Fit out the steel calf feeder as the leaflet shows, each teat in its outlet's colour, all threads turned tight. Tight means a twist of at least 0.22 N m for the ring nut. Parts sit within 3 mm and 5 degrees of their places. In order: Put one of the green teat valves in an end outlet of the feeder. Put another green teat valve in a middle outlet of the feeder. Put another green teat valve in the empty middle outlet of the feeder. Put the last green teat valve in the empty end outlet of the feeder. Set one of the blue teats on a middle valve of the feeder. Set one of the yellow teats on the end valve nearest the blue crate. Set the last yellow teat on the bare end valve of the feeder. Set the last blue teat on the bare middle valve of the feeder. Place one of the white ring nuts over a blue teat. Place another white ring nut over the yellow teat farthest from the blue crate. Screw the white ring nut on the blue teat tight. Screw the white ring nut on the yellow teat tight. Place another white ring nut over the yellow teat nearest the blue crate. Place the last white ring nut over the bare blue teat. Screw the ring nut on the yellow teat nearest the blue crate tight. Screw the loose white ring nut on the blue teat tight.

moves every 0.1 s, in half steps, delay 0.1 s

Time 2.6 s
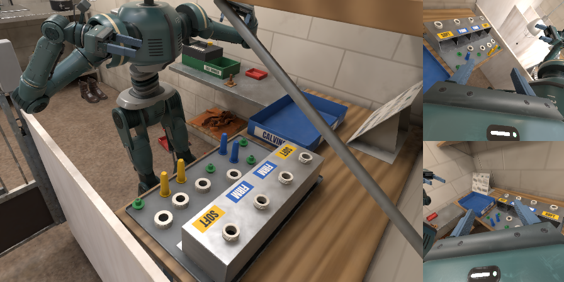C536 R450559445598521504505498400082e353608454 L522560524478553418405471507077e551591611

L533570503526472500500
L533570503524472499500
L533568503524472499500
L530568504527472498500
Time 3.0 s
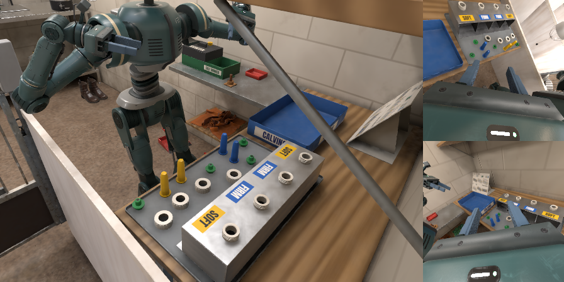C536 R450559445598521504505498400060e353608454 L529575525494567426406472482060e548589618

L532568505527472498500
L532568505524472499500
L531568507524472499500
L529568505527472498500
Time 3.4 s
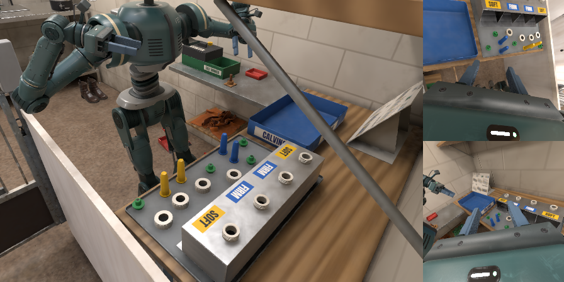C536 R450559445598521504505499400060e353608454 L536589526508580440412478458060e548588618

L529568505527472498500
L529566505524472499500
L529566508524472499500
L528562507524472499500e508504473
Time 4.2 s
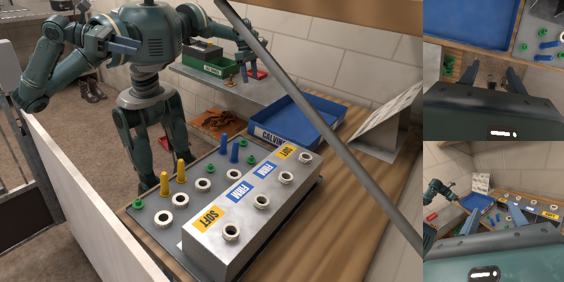C536 R450559445598521504505499400060e353608454 L547615528526594477434499425060e552591608

L500500500500500500500
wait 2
R500502500
R503504500502500501500
R507510498505500504500e508504493
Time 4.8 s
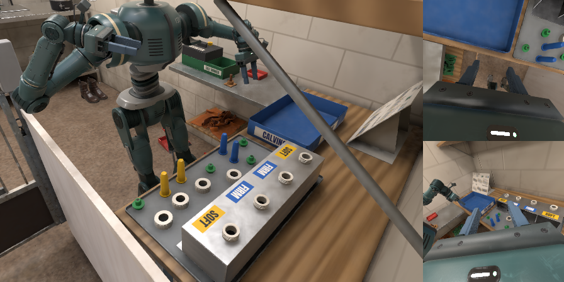C536 R450560445598521504505498400060e353608455 L547616528526594478435500424060e552590608

R509514495509500505500e513506490
R512520494512500507500e514508488
R514526496512500510500e517508485
R519530495514500511500e521508483
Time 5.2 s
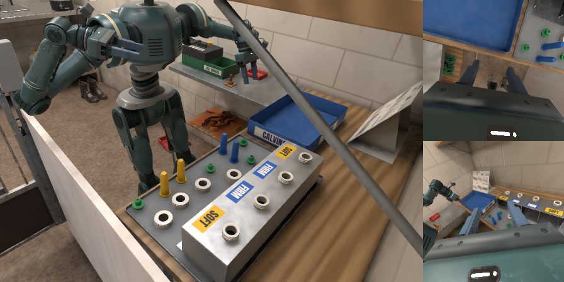C536 R452563444597524506505505400060e355609453 L547616528526594478435500424060e552591608

R522534495517500514500e525508482
R527538496519500515500e529508480
R528542497519500518500e530508478
R530546498519502521500e533506475
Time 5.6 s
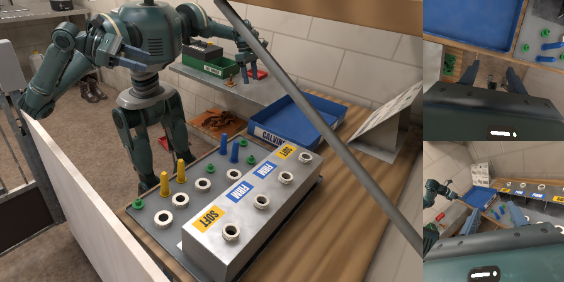C536 R456570443594532509504517402060e360611449 L547616528526594477435500424060e552590608

R531548499518502522500e537506473
R532550502517504524500e538504474
R533552503516504528500e541500471
R532554505515506530500e542496470
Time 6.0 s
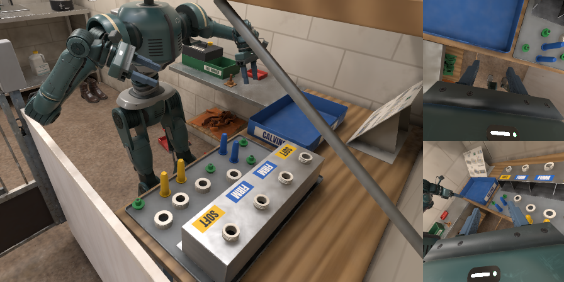C536 R463580443588546514498531405060e367613444 L547616528526594478435500424060e552591608

R530554504512508530500e541494471
R527554504511508532500e541490471
R525552504508510532500e541484471
R523550503502512532500e541486471
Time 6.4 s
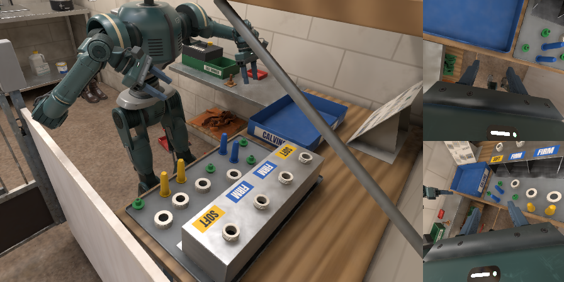C536 R470592444576563515486539409060e376612437 L547616528526594478435500424060e552591608

R518548499499514533500e542484473
R515546497498516532500
R511544493496516530500
R506538492493516528500e532478479
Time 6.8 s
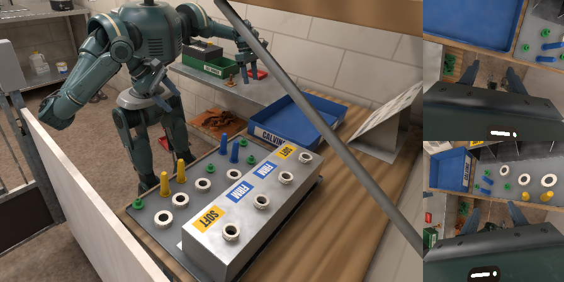C536 R474603444560580508468534412060e385608431 L547616528526594478435500424060e552590608

R503534490491518524500e528478481
R501530486490518522500e524478483
R500526484488518521500e525478484
R498520486488516518500e521478486
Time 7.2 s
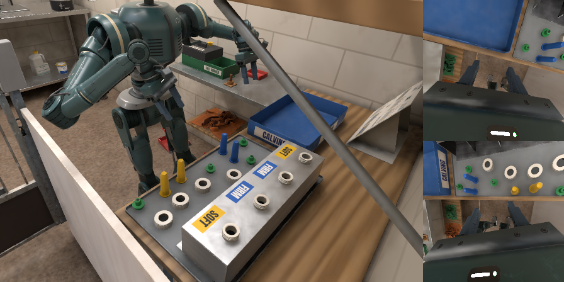C536 R475610442544590496451520415060e392604427 L547616528526594478435500424060e552591608

R496516486489516514500e517482488
R496512486490514512500e513484490
R496510486491512511500e512486492
R496508489492508507500e508490496
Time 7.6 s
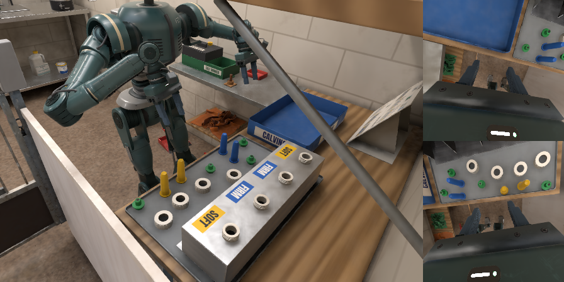C536 R475614438531594484439507421060e396599425 L547616528526594478435500424060e552591608

R496506492493506505500e505492497
R498502496496504505500e505492497
R500500497
hold
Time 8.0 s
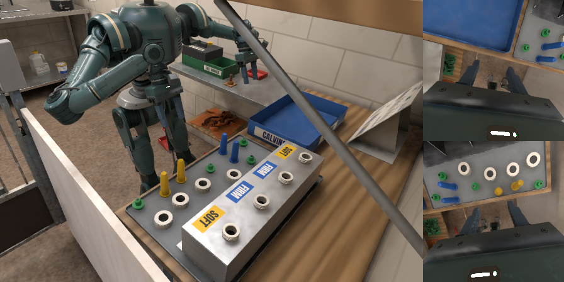C536 R474615437526594478435500424060e397597424 L547615528526594477435500424060e552590608

hold
hold
B501498500
B505494500
B510488499
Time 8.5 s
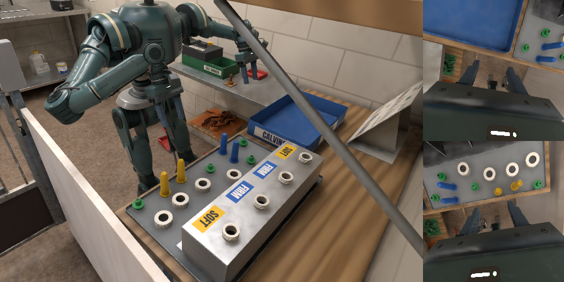C536 R474615436526594478435500424060e397597423 L547616528526594477435500424060e552590608

B516481499
B520476498
B524472498
B526469498
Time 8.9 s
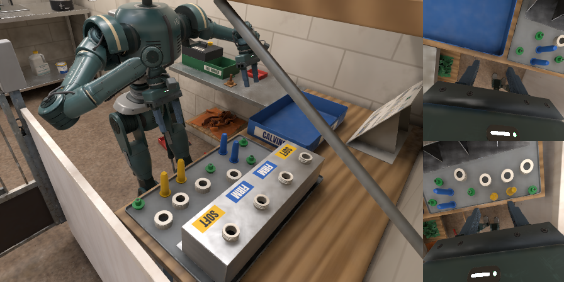C536 R473615427526594478435500424060e397597414 L547616518526594477435500424060e552590598

B528466498
B529464498
B529464498
B529465498
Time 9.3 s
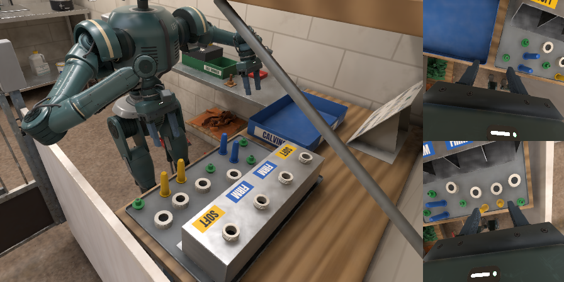C536 R472615408526594478434500424060e396597396 L547616499526594477434500425060e552590578

B527468498
B524472498
B521475499
B516480499
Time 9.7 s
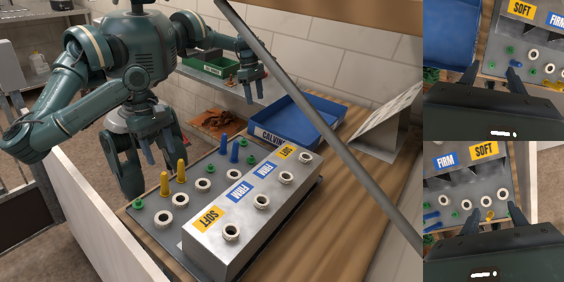C536 R471615389525594478434500425060e394597377 L546616479526594477434500425060e552590559

B511486499
B507492499
hold
hold
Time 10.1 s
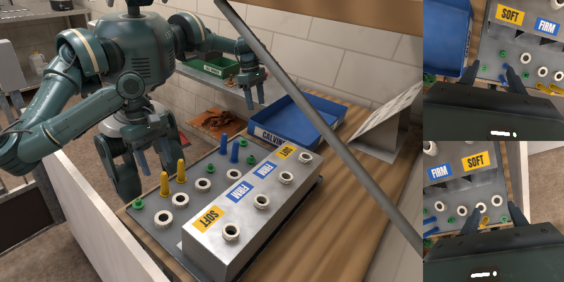C536 R471615380525594478434500425060e394597369 L546616470526594477434500425060e552590550

hold
hold
hold
hold
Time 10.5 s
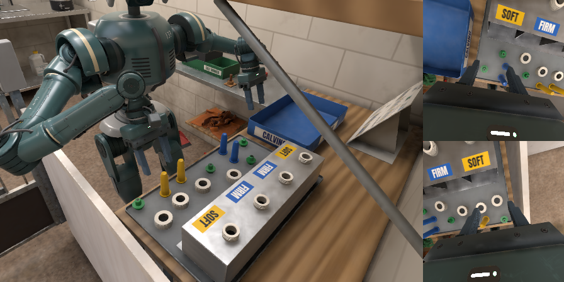C536 R471615380525594478434500425060e394597369 L546616471526594477433500425060e552590551

hold
E505500
E520502
E539504
E546505
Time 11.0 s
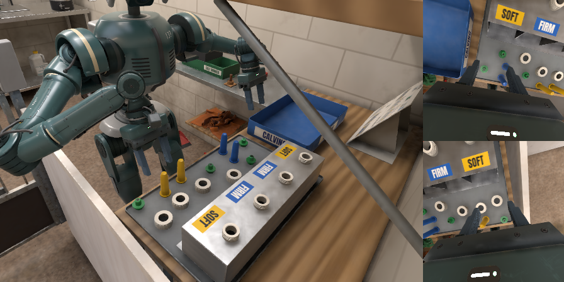C536 R471615380525594478434500425060e394597369 L546616471526594477433500425060e552590550

E535504
hold
hold
hold
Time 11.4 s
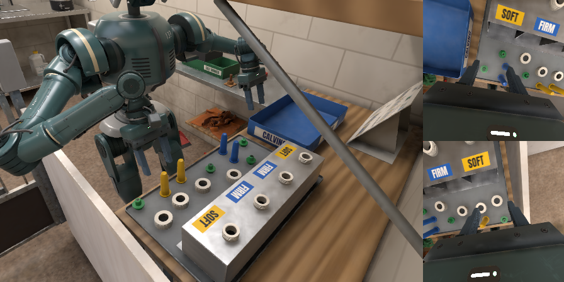C536 R471615380525594478434500425060e394597369 L546616471526594477433500425060e552590550

hold
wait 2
R494510502500494500480 L498512504500500500480
R488522508500488500500e467488502 L495530510500498500500
R478538514501480501500e445478504 L492556518501496501500
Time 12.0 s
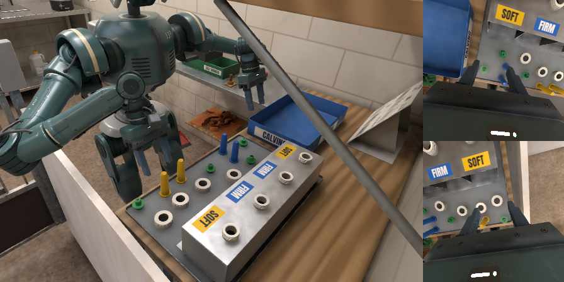C536 R470616381526594478435500424060e393597369 L546617471525594477433500425058e551591551

R468552518501470501500 L487580525501494501500
R465560520501466501500 L484598530501494501500
R465560520501464501500 L484602533501494501500
R465562520500464503500 L485600532501494501500
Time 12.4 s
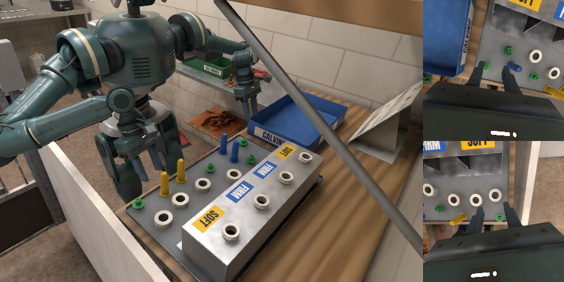C536 R464626384528594484451500413040e379593371 L543632476525594479436500423040e547593559

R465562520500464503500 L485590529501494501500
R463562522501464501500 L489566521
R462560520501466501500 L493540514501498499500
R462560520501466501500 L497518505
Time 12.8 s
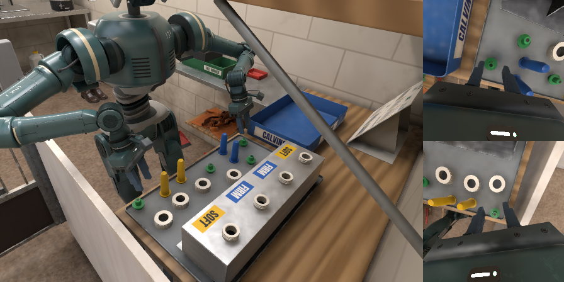C536 R457640388530595492476499403040e367588376 L540651482525595481439500420040e543596565

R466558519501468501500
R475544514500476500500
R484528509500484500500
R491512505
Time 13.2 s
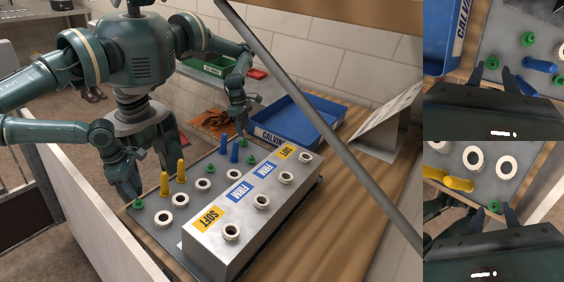C536 R450652392530595499499500400040e361583378 L540653482526595481440500420040e542597566

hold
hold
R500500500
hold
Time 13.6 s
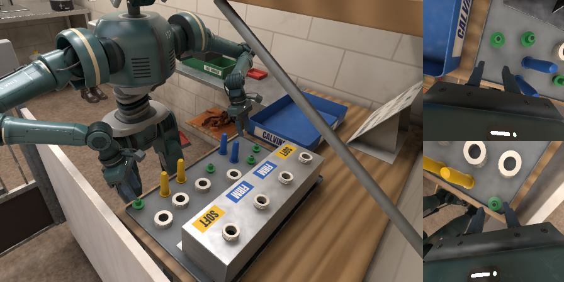C536 R448653393530595500502500400040e360583378 L540653482526595481440500420040e542597566

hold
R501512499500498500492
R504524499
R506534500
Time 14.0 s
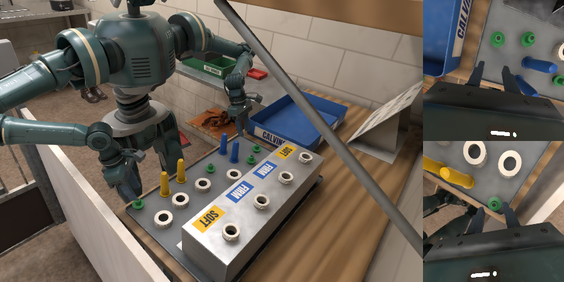C536 R449654393530595501502500400036e360583378 L540653482526595481440500420040e542597566

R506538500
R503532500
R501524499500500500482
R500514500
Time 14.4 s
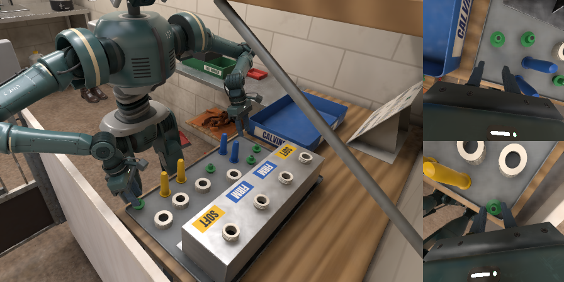C536 R450661393530595501503500400032e362588379 L540653482526595481440500420040e542597566

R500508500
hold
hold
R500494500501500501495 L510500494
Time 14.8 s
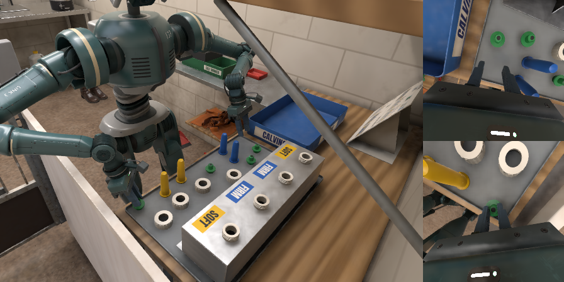C536 R450663393530595500503500400018e362589379 L540653482526595481440500420040e542597566

R501478499501502501500 L522500483
R516454491500508500500 L540500470499500499500
R531438481500516500500 L549500462
R549430470500522500500 L543500467499500499500
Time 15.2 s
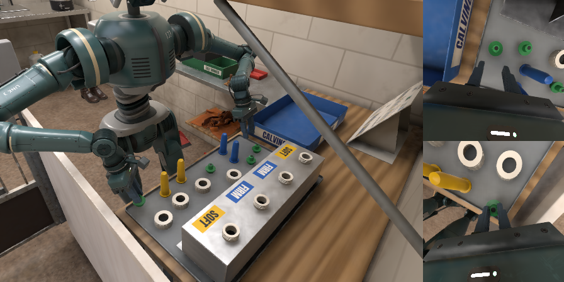C536 R452656391530595500498500400018e363588378 L546653478526595481440500420040e543598563

R562430464500528500500 L528500478
R572436458500530500500 L515498490
R580446451500530500500
R585458449500528500500 L500500500
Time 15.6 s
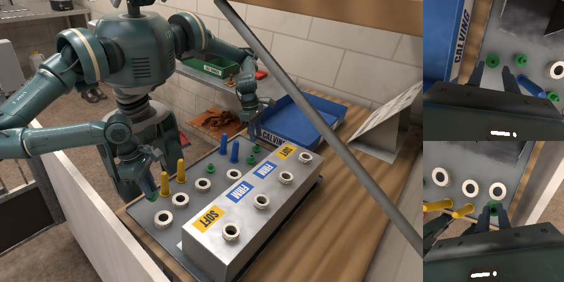C536 R466642383529595494478500402018e373595375 L551653474526594480440500420040e545600559

R588468449499528501500
R590472447497526500500
R591472446499526499500
R590472447499526499500
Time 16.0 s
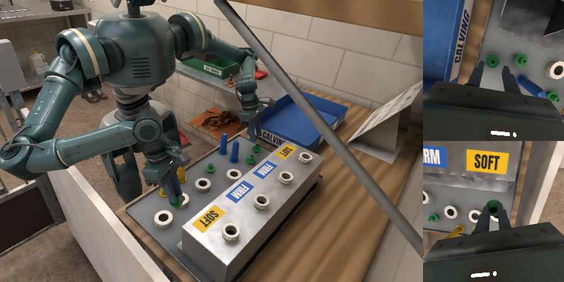C536 R485635372527596488459500409018e395603371 L551653474527594480440500420040e545600559

R588472449499526499500
R582474451499524499500
R572476455499522499500
R552484468499516499500
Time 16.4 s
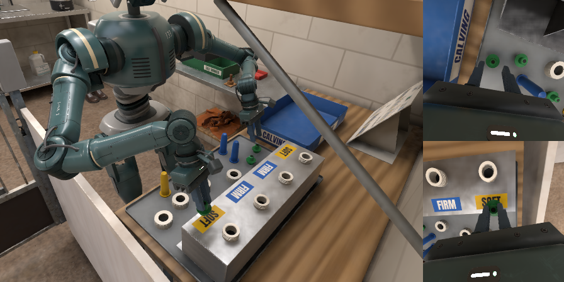C536 R503629362524596484443500418018e416602371 L551653474527594480440500420040e545600559

R531490481499510499500
R513496491
hold
hold
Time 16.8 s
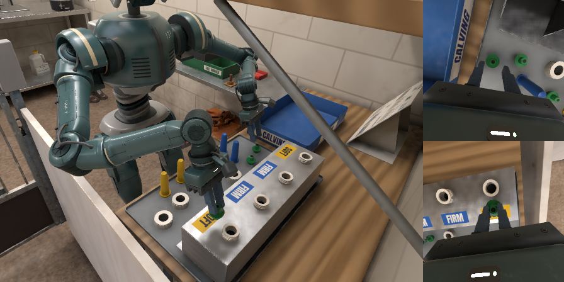C536 R509627358524595482438500422018e425599372 L551653474527594480440500420040e545600559

hold
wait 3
R509502492 L506512498499500499492
R518504484 L509524495
R533508477 L510536494
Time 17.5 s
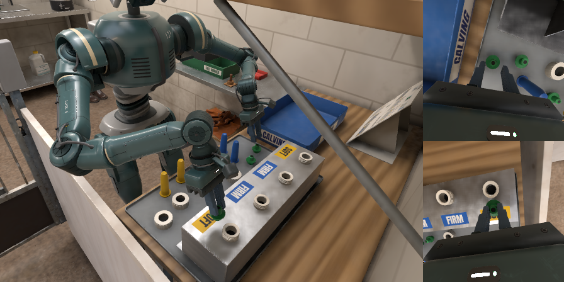C536 R510627357524595482438500422018e425599372 L552655473527594480440500420032e544601559

R540510470499502501500 L510540494
R533512474 L506534495499500501500
R521510484 L503526497499500501482
R507512493 L500514500
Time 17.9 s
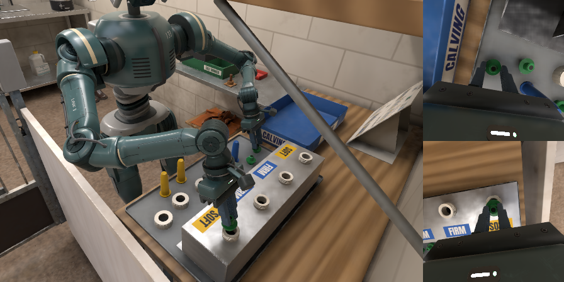C536 R517630351523596481437499422018e432597374 L554662472527594479440500420027e543604558

R503514497 L499508501
R501518499
R500522500
R499524501 L500504500500500500495
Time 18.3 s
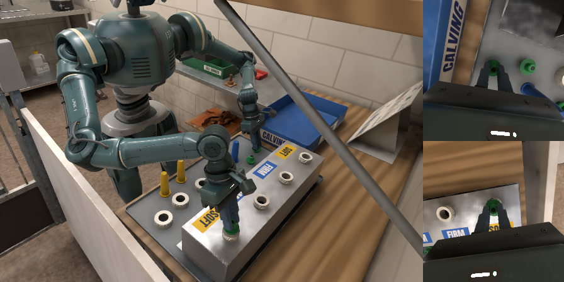C536 R518633351523595481437500422018e433598374 L554663472527594479440499420018e543604558

R500518500
R499514501
hold
hold
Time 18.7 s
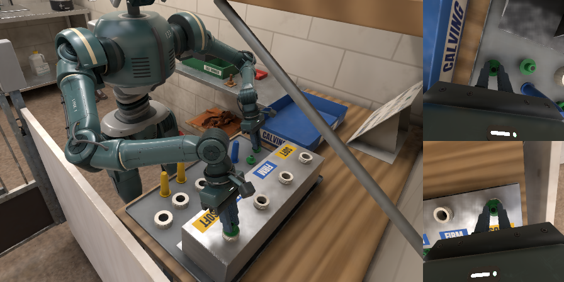C536 R518634351524595480437499422018e433599375 L554663472527594479440499420018e543604558

R499514501501500501512 L500494500
R499512501 L500480497
R501502499 L501456486500502500500e513486488
R500496500 L500438473500506500500
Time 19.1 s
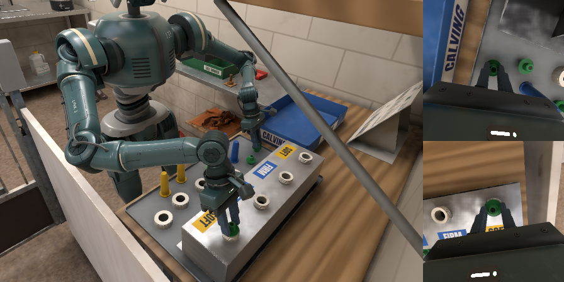C536 R517636351523595481437499422030e432599375 L553660472527594479440499420018e543604558

R500494500 L501426456500512500500
R497492500 L502422442501514501500
R490490506 L504424432501514501500
R481486517 L503430422500516500500
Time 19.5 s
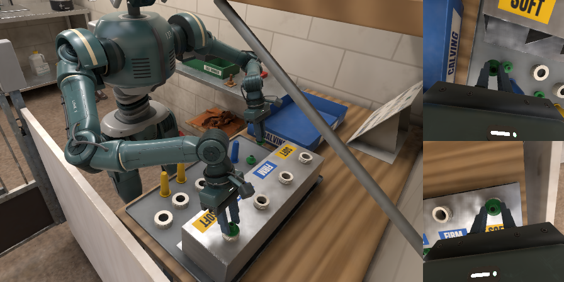C536 R517634351523595481437499422030e432599374 L554645462525594477433500426018e548602550

R469486541500496500500 L502440415499516499500
R462492563500492500510 L503454409499514499500
R472508583501484499500 L504468405500514500500
R485522598501480499500 L505476400500514500500
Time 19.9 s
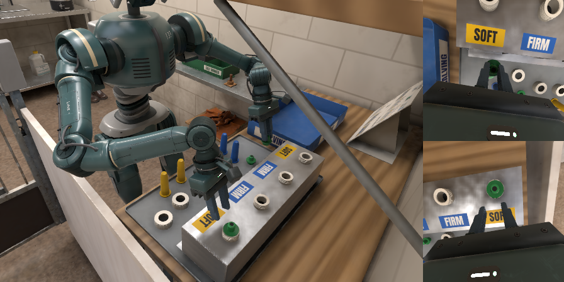C536 R511632361525595481441500420038e426601373 L555633443522594474425500434018e552601531

R492528603500478500500 L505482400500514500500
R494530604500476500500 L505484400499512499500
R494528602500476497500e500532518 L504484408499510499500
R494528604500476497500e503534521 L504486419499510499500
